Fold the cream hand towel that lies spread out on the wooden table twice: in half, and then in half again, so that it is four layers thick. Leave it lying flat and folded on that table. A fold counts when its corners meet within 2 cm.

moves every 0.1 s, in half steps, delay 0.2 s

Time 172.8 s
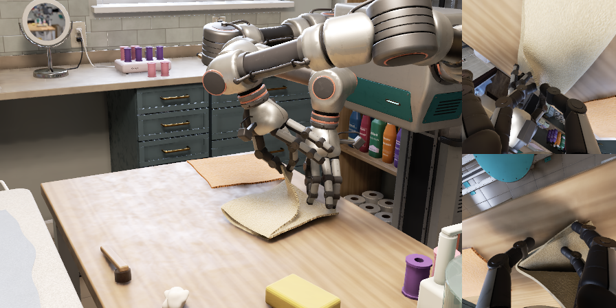C518 R548612549490599497519499402092t500484645i523561647m500594635r477545646e497543614 L530593535542591500425535557002t500510645i523399630m500490647r477399630e568518485

Rr500488501
Rr500487500
Rr500487500
Rr500487500
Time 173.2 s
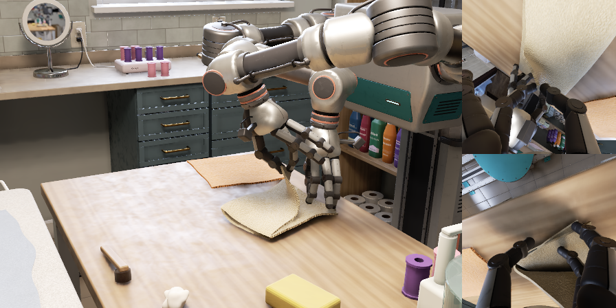C518 R548612549490599497519499402093t500484645i523561647m500594635r477538647e497543614 L530593535542591500425535557002t500510645i523399630m500490647r477399630e568518485

Rr500487499
Rr500487499
Rr500487499
Rr500489499
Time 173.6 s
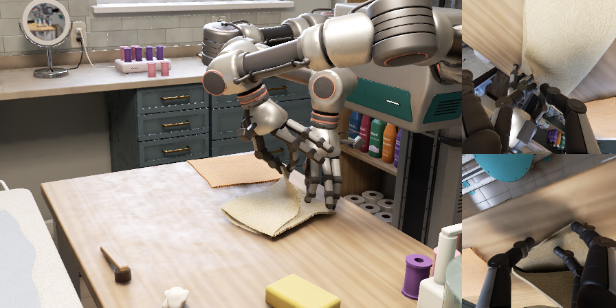C518 R548612549490599497519499402093t500483645i523560647m500594635r477531647e497543614 L530593535542591500425534557002t500510645i523399630m500490647r477399630e568518485

hold
hold
hold
hold
R500498502 L498500504
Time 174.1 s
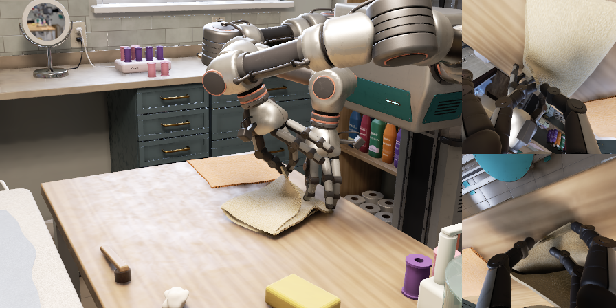C518 R548612549490599497519499402093t500483645i523560647m500594635r477525647e497543614 L530593535542591500425534557002t500510645i523399630m500490647r477399630e568518485

R500492502502498502500 L497502508
R496490502499490508500 L497502508
R492486499497482516500 L499500508
R492484497494478520500 L499500508
R494484497494478520500 L499502508
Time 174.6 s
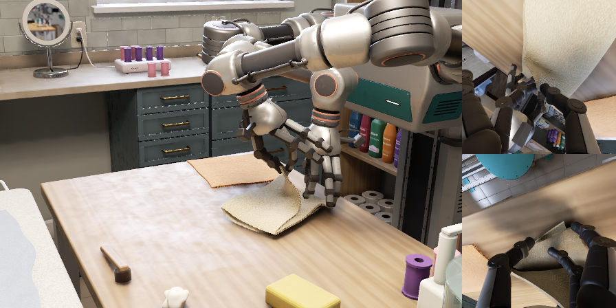C518 R547610549486599496525499403093t500483645i523560647m500594635r477521647e498540614 L529593536542591500425535557002t500510645i523399630m500490647r477399630e567518486

R494488499494480518500 L497502506
R494490499495484514500 L497502506
R494492499497490510500
R496494500497492508500 L500500504
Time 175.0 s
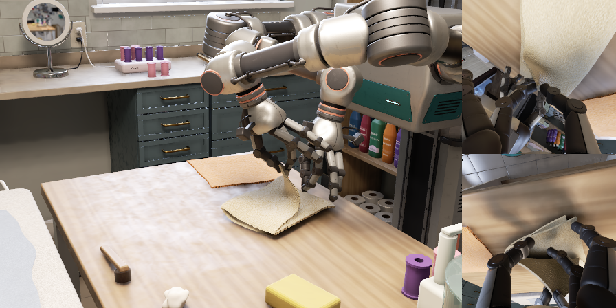C518 R546607548473596488540500408093t500483645i523560647m500594635r477520647e499535612 L529593538542591500425535557002t500510645i523399630m500490647r477399630e566518487

hold
L500500500
hold
hold
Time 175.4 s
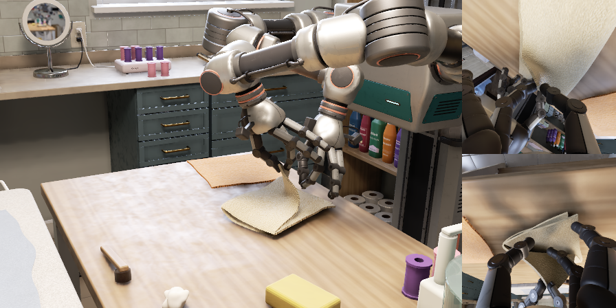C518 R545606548470594485544500410093t500483645i523560647m500594635r477520647e499534612 L529593539542591500425535557002t500510645i523399630m500490647r477399630e566518487

Rt500483499m500488507
Rt500476502m500484509
Rt500473502m500484509
Rt500480501m500483507
Rt500485501m500483507
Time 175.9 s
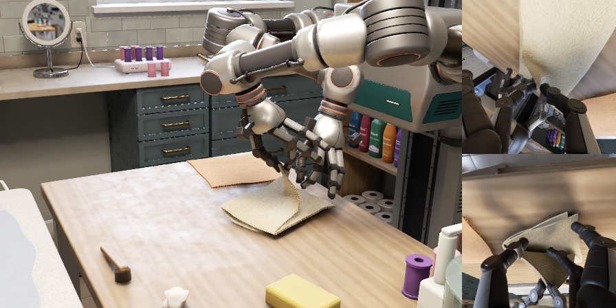C518 R545606548470594485544500410098t500465647i523560647m500581643r477520647e499534612 L529593539542591500425535557002t500510645i523399630m500490647r477399630e566518487

Rt500488501m500482506
Rt500491501m500482505
Rt500491500m500485503
Rt500491500m500489501
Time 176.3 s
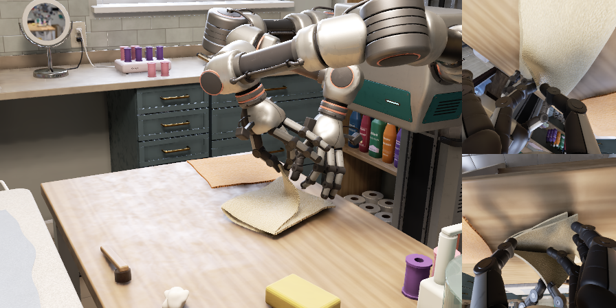C518 R545606548470594485544500410094t500449648i523560647m500561651r477520647e499534612 L529593539542591500425535557002t500510645i523399630m500490647r477399630e566518487

Rt500491500m500492500
Rt500492500m500493500
Rt500492499m500493499
R500500502500498500500t500492499m500494499
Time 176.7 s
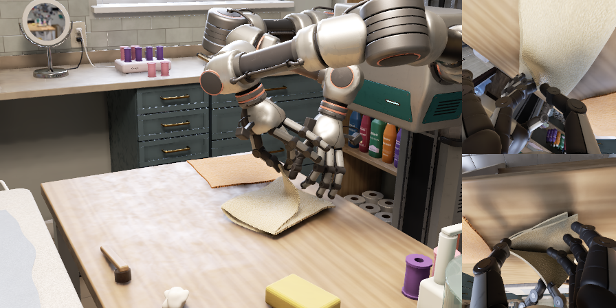C518 R545606548470594485544500410091t500438648i523560647m500547652r477520647e499534612 L529593538542591500425535557002t500510645i523399630m500490647r477399630e566518487

R496500504500492500500t500491498m500495499
R492502503500484500500t500492498m500495498
R490508503502474498500t500492498m500495499
R488514501502468498500t500492497m500495498
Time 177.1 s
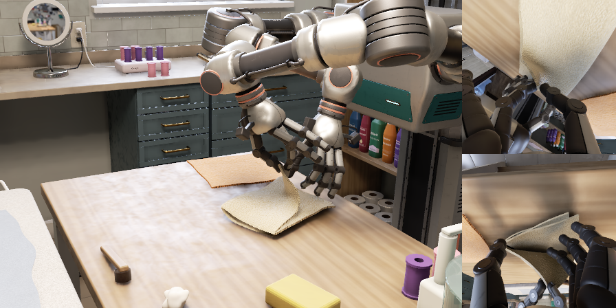C518 R544606549471594483550500413093t500430647i523560647m500541650r477520647e498534614 L529593538542591500425534557002t500510645i523399630m500490647r477399630e566518487

R490516501500478498500t500492497m500494498
R496516502500490500500
R500512502m500495498
R500510502500500500500
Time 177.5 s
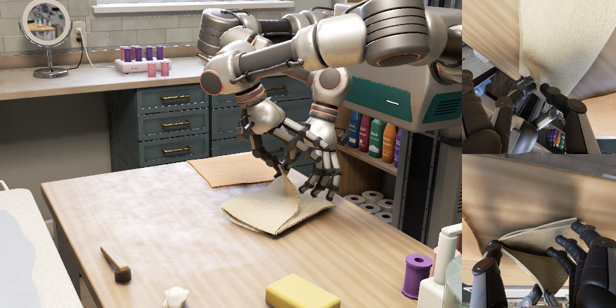C518 R542609549475595480563500422095t500422644i523560647m500534648r477520647e495536618 L529593539542591500425535557002t500510645i523399630m500490647r477399630e566518487

R500510500
R500510500
R500508500
hold
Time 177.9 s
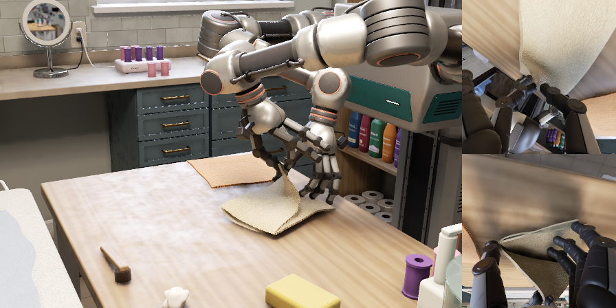C518 R542611549475595479563500422094t500420643i523560647m500531647r477520647e495537618 L529593539542591500425535557002t500510645i523399630m500490647r477399630e566518487

hold
Rt500496498m500491500
Rt500490494m500492502
Rm500491501
Rm500490500
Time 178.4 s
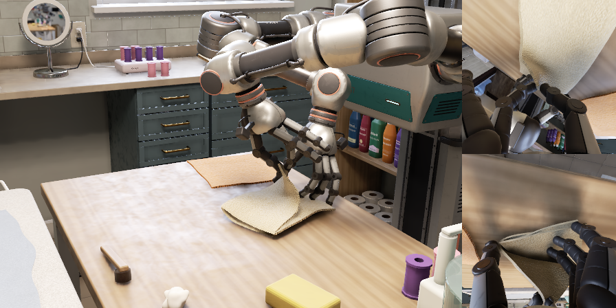C518 R542611549475595479563499422093t500419642i523560647m500530647r477520646e495537618 L529593539542591500425535557002t500510645i523399630m500490647r477399630e566518487

Rm500488499
Rm500488499
Rm500487498
Rm500487498
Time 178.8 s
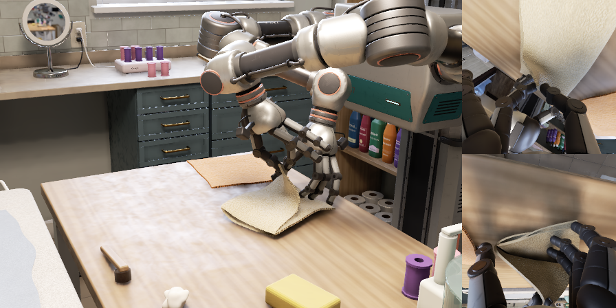C518 R543611549475595479563499423097t500411638i523559647m500525649r477520646e495537618 L529593539542591500425535557002t500510645i523399630m500490647r477399630e566518487

hold
hold
hold
R498504502500500504500
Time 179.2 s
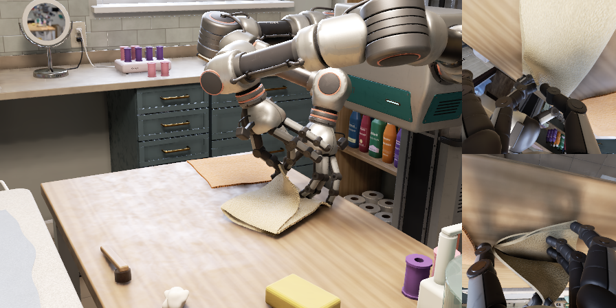C518 R543611549475595479563499423090t500411637i523559647m500518648r477520646e495537618 L529593539542591500425535557002t500510645i523399630m500490647r477399630e566518487

R500504502497500506500
R500504502497500508500
R500504504497500508500
R500504504495502508500
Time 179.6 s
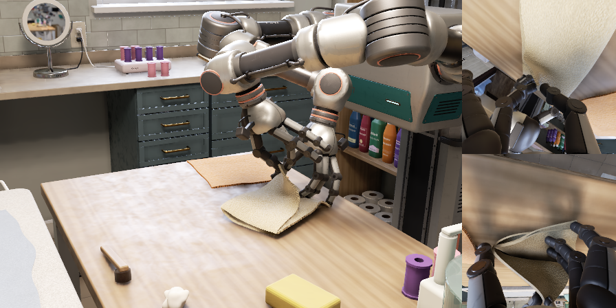C518 R543611549473594477563499423089t500410637i523559647m500517648r477520646e496537617 L529593539542591500425535557002t500510645i523399630m500490647r477399630e566518487

R500504502495502506500
R500502500500500504500
hold
hold
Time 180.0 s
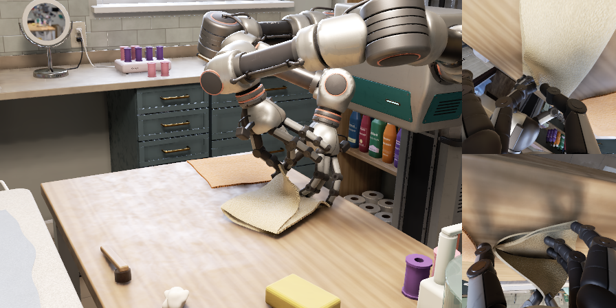C518 R543611549469592474563499422087t500410637i523559647m500516648r477520646e496537617 L529593539542591500425535557002t500510645i523399630m500490647r477399630e566518487

R500500500500500500500
hold
Rm500497499
hold
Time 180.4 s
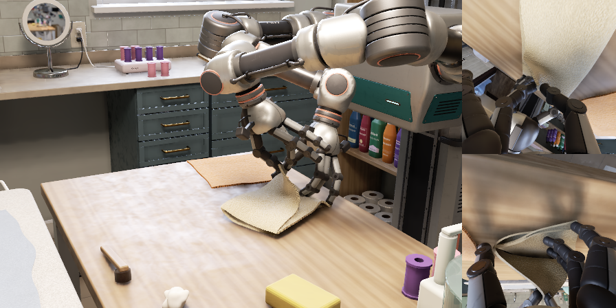C518 R543611549469592474563499423086t500410637i523559647m500514648r477520647e496537617 L529593539542591500425535557002t500510645i523399630m500490647r477399630e566518487

hold
R500498500
R500494500
R504490502
R511486507500502500500
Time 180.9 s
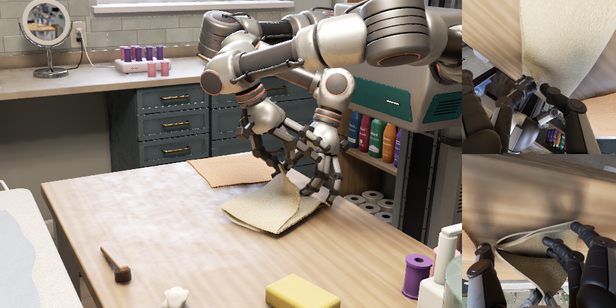C518 R543610549469592474563499423084t500410637i523559647m500513647r477520646e496537617 L529593539542591500425535557002t500510645i523399630m500490647r477399630e566518487

R519480512500508502500
R524476518498514504500
R524478518497516506500
R521482516500514504500
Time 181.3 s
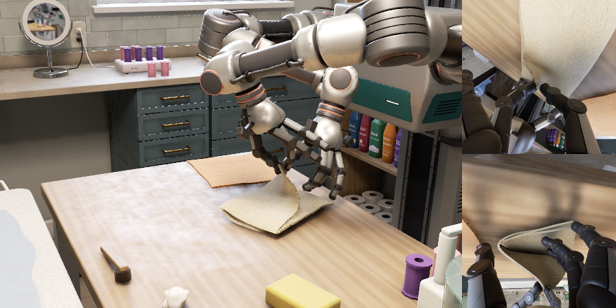C518 R546607551467591475560500420083t500410637i523560647m500512647r477520646e497535615 L529593539542591500425535557002t500510645i523399630m500490647r477399630e566518487

R515486511500510502500
R507490507500506502500
R504496504
hold
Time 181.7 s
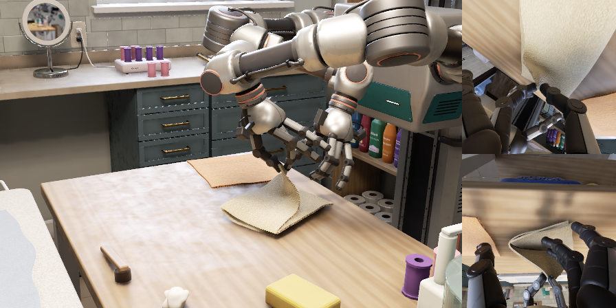C518 R550603554463590477552500415083t500410637i523560647m500512647r477520646e500533611 L529593538542591500425535557002t500510645i523399630m500490647r477399630e566518487

hold
hold
R497496508500502500500 L510502501
R495492516500504498500 L524502502500500502500
R490490525502504496500 L536506501499496510500
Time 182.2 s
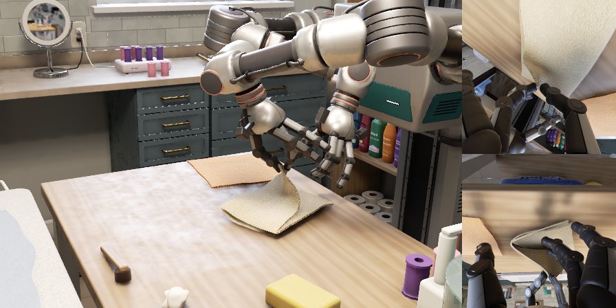C518 R550603555462590478552500414083t500410637i523560647m500512647r477520646e500533612 L529593539542591500425535557002t500510645i523399630m500490647r477399630e567518487

R485488533502506496500 L542510502500492520500
R485488537502506496500 L544514500502490524500
R485488537502506496500 L544516500502488526500
R483492539502506496500 L542520502502488526500
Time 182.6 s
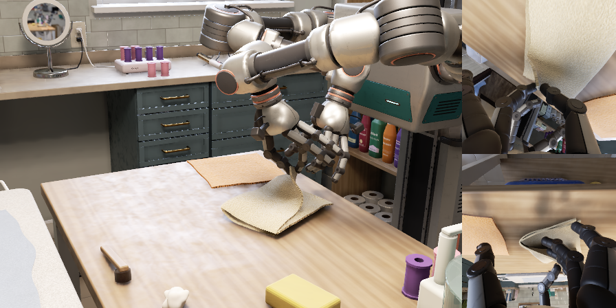C518 R547600561464591480549500413083t500410637i523560647m500512647r477520646e496531618 L537595539532595502420526554002t500511645i523399630m500490646r477399630e575517479

R481494538502506496500 L540522502502488526500
R483496533 L536526501500488526500
R490498523502504498500 L532528501500490526500
R495498512 L528528500502490524500e531498485
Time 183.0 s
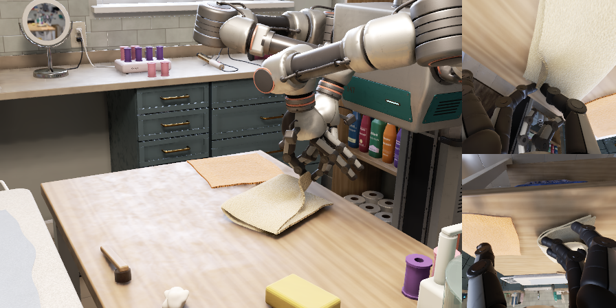C518 R543598570466592482545499411083t500410637i523560647m500512647r477520646e491531626 L546600539512599505412508546003t500511645i523399630m500490646r477399630e586516472

L522526500502490522500
L516522499500492518500
L512518501501494514500
L506516503499496510500
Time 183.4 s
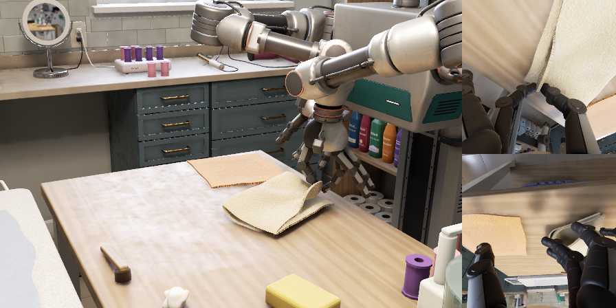C518 R543598572466593483544500410083t500410637i523560647m500512647r477520646e491530627 L551606539493600506408491539003t500511645i523399630m500490646r477399630e592516469

L504512500
L502508500
hold
hold
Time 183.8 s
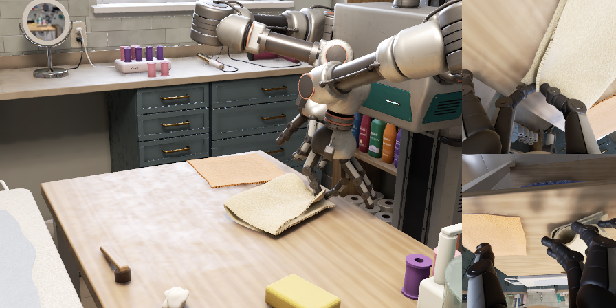C518 R543598572466593484544500410083t500410637i523560647m500512647r477520646e491530627 L552609540487599505408486537003t500511645i523399630m500490646r477399630e592518468

hold
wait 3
L498496502
L498494502
L496496504
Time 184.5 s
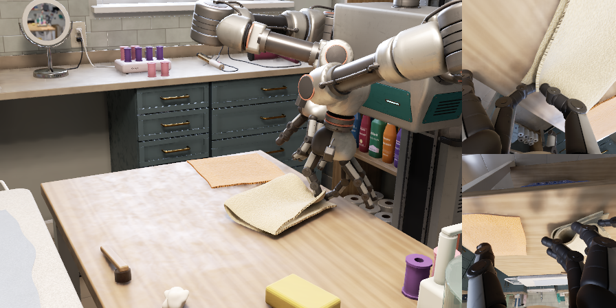C518 R543598572466593484544500410083t500410637i523560647m500512647r477520646e491530627 L552609540487599505408486537003t500511645i523399630m500490646r477399630e592517468

L491498507
L491498507
L493500505
hold
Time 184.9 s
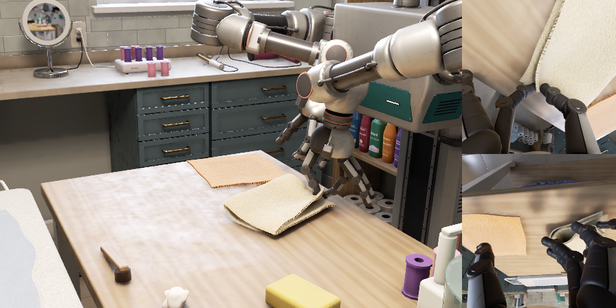C518 R543598572466593484544500410083t500410637i523560647m500512647r477520646e491530627 L551608541487599505408486537003t500511645i523399630m500490646r477399630e590517469

L500500502
hold
L500500500
R496500500
R482494502
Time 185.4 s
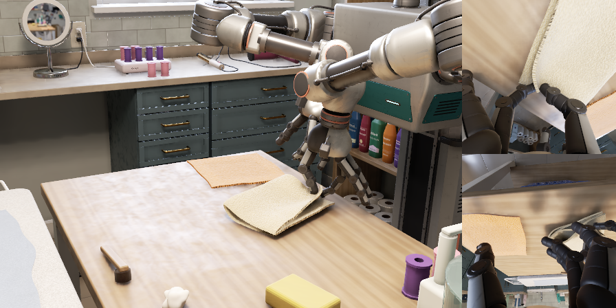C518 R543598572466593484544500410083t500410637i523560647m500512647r477520646e491530627 L550608541487599505408486537003t500511645i523399630m500490646r477399630e589517470

R464488503
R446486497
R437490490
R437498480
